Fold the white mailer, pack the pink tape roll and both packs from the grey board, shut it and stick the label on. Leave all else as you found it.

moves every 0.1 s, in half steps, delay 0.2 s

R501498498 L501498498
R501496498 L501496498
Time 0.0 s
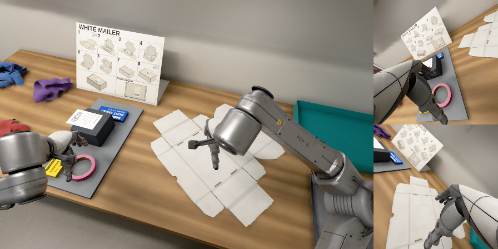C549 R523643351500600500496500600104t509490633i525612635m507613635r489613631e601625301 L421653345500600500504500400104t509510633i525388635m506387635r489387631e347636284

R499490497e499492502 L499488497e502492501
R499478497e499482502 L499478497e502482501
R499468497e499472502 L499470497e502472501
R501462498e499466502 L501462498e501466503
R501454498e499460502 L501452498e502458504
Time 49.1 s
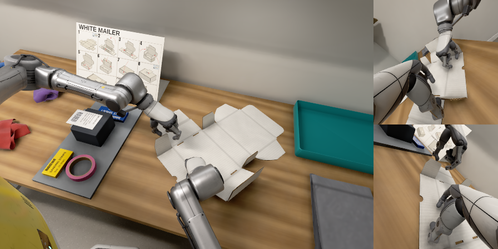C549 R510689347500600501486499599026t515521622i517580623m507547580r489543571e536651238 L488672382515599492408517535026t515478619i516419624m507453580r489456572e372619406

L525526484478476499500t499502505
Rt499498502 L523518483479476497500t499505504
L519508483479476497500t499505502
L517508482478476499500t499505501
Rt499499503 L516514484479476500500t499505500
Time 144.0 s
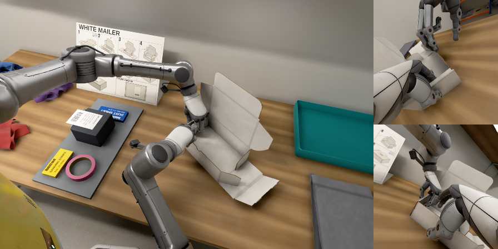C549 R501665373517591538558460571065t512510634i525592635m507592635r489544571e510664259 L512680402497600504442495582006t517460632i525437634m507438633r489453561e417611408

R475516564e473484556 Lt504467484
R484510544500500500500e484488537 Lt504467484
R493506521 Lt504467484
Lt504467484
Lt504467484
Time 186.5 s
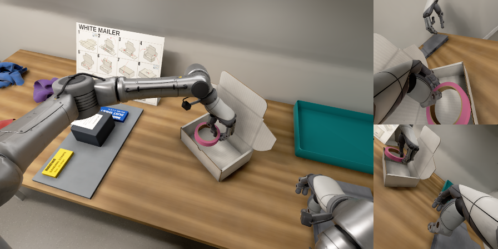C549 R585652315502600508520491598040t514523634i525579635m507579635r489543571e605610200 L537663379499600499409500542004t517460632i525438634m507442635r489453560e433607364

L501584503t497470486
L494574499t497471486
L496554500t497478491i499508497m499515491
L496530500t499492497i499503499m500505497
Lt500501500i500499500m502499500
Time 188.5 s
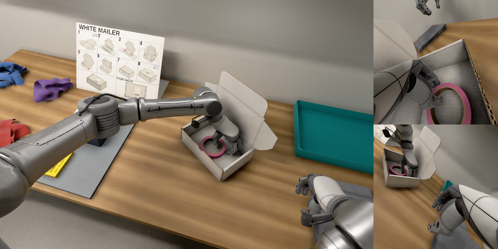C549 R585652315502600509520491598040t514523634i525579635m507579635r489543571e605610200 L543686381500600500410500543029t515471634i526427635m507425636r489457571e443618358

L486416492t502473491i498513497m500513496r500500497
L476400489t501483494r500500497
L466408487t496520506i501490503m500493503r500500503
L447432488500498500500t495527507i502486503m500486504
L425458490t495526505i501485502m500484503e425480515
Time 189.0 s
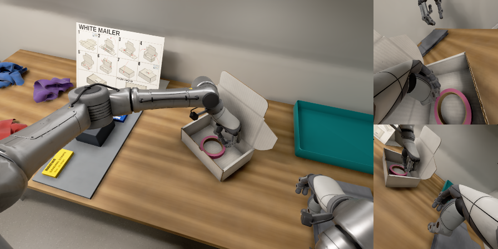C549 R585652315502600509520491598040t514523634i525579635m507579635r489543571e605610200 L540672380500600500410500543000t519448627i524438633m507438631r489457568e437612362

L405480489497496501500t497516501i500488500m500488501e409484510
L394494488497496501500t498512500i500489500m500489500
L391498486t498511500i500489500m500489500
L389498485499496502500t498511500i500489500m500489500
L390498488t499509500i500492500m500492500
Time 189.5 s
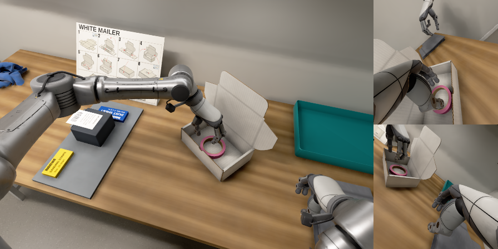C549 R585652315502600509520491598040t514523634i525579635m507579635r489543571e605610200 L520662377501600501408500540048t513481634i525417636m507417636r489457571e413606365

L390500488497496501500
L391500486497496501500
L389500485
L391498486499498502500
L391500486499496502500e417452464
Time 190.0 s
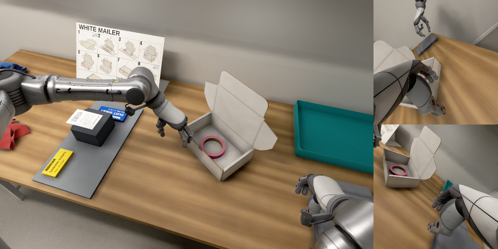C549 R585652315502600509520491598040t514523634i525579635m507579635r489543571e605610200 L490662373501600501407500537071t511493634i526406636m507406635r489457571e384601360

L391500486497496501500e419440461
L391498486497496501500e430442458
L393498485499496502500e432438454
L393498485
L393500485499496502500
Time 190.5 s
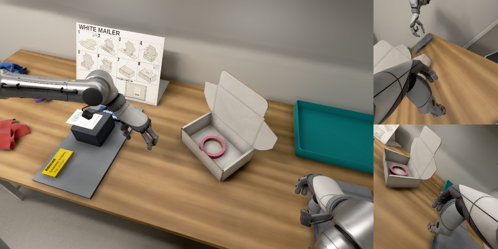C549 R585652315502600508520491598040t514523634i525579635m507579635r489543571e605610200 L461662370501600500406501534072t511493634i526405636m507405635r489457571e360587349

L393498485
L392498487499496502500
L392498487
L393498485499498502500
L393498485497496501500
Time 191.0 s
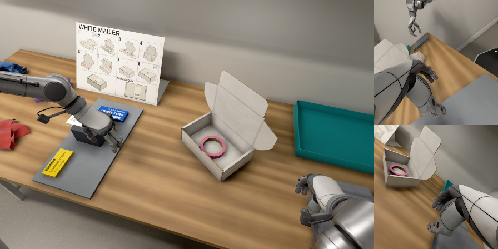C549 R585652315502600508520491598040t514523634i525579635m507579635r489543571e605610200 L432662366500600501405500530072t511493634i526405636m507405635r489457571e347565335

L392498487497496501500
L393498485
L400498486499498502500
L413500487499496502500
L440498491
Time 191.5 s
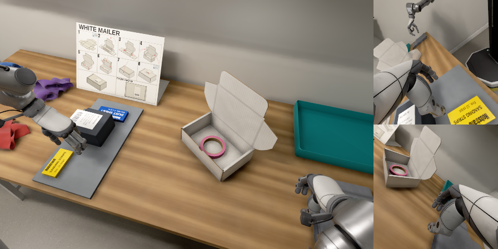C549 R585652315502600508520491598040t514523634i525579635m507579635r489543571e605610200 L403662363501600500404501527072t511493634i526405636m507405635r489457571e347546327

L469498494
L489498496
hold
hold
hold
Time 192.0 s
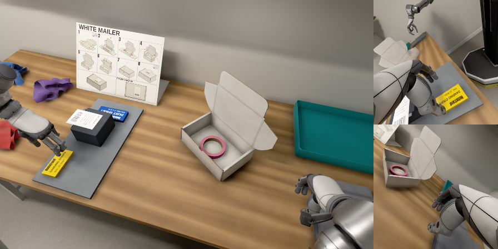C549 R585652315502600508520491598040t514523634i525579635m507579635r489543571e605610200 L389662361500600500403500525072t511493634i526405636m507405635r489457571e348542324

L497538498
L496576500
L497584498
L498572499
L500554496
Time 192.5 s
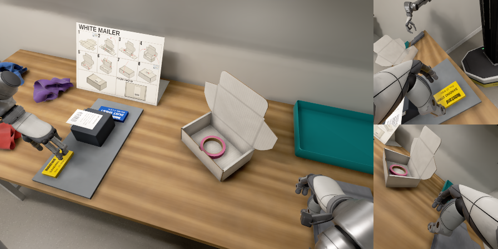C549 R585652315502600509520491598040t514523634i525579635m507579635r489543571e605610200 L388670362500600500403500526072t511493634i526405636m507405635r489457571e346549327

L500534496
L500514496
hold
hold
Lm500502500
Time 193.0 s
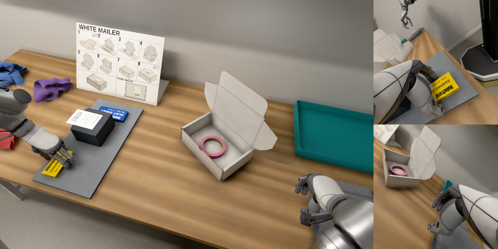C549 R585652315502600508520491598040t514523634i525579635m507579635r489543571e605610200 L388684362500600500403500525072t511493634i526405636m507406635r489457571e344560330

Lt501497499i500504499m500505500
Lt501494500i500507500m500509501
Lt501491500i500510500m500512500
L498500499t502490500i500510500m500512500
Lt502490500i500505500m500505500
Lt500502500i500501500m500505500
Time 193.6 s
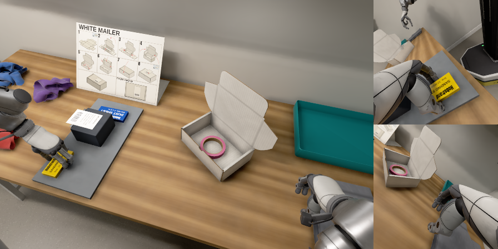C549 R585652315502600508520491598040t514523634i525579635m507579635r489543571e605610200 L388683361500600500403500525056t513486634i526414636m507414636r489457571e344560330

Lt500494499i500504499m500504499r500500499
Lt501479496i499513498m500512497r500500497
Lt503463490i498519496m499518494
L499496497t504459488i498520496m499519494r500500497
L499472497t504458487i498522495m499520494r500500497
L501448498t504459488r500500497
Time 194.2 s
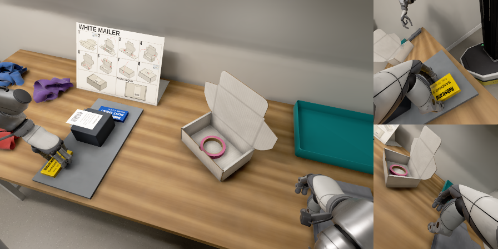C549 R585652315502600508520491598040t514523634i525579635m507579635r489543571e605610200 L388684362500600500403500526048t513483634i526418635m507418635r489457569e344560330

L502440497t503462489r500500497
L502446497t503466491i498518496m500517495r500499497
L499462497t502471493i498515497m500514496r500499497
L499480497t501476495i498513498m500511497r500499497
Lt501479496i499511498m499510498
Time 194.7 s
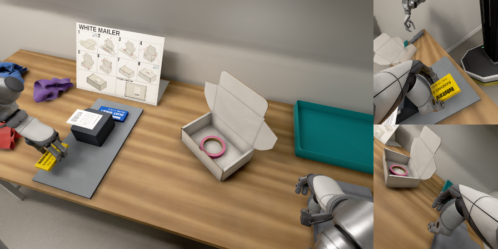C549 R585652315502600508520491598040t514523634i525579635m507579635r489543571e605610200 L388671362500600500403500525048t513483634i526419635m507418635r489456564e346550327

Lt501481497i499510499m499509499r500499498
Lt501481497m499509498
Lt501476496i499512498m500511497r500498499
L504492498t502472494i499514497m500513496
L518470501500496500500t502471494i498515497
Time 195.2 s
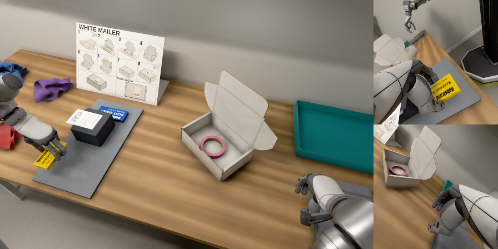C549 R585652315502600508520491598040t514523634i525579635m507579635r489543571e605610200 L388670362500600500403500525049t513484634i526419636m507418636r489454560e346548327

L539450504500492500500t502471494i498514497
L568458506500488500500t502471494
L591478510500484500500t502471494
L601492512500482500500t502471493
L605498514501480498500t502471493m499513496
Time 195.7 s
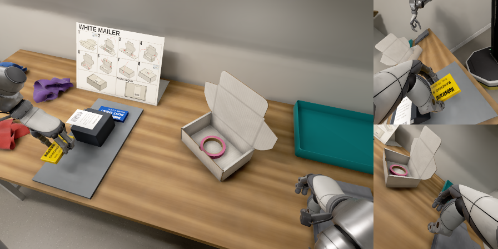C549 R585652315502600508520491598040t514523634i525579635m507579635r489543571e605610200 L399662363499600500402499518049t513483634i526419635m507418635r489453560e347544325

L608498513501480498500t502471493
L608498513501480498500t502471494i499515497
L610496512504480498500t502472494
L612496513504480498500t502472494
L612496513504478498500t502473494i498514497
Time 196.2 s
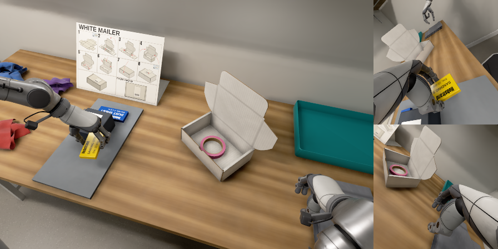C549 R585652315502600508520491598040t514523634i525579635m507579635r489543571e605610200 L428662368499600498400499500048t513483634i526419635m507418635r489453560e346557331

L611498515504478498500t501474495i498513498m500512497
L609498514504480498500t501475495
L607498515504480498500t501475495m500511497
L608500516503478499500t501476495
L609500514503480499500t501476495i499512497
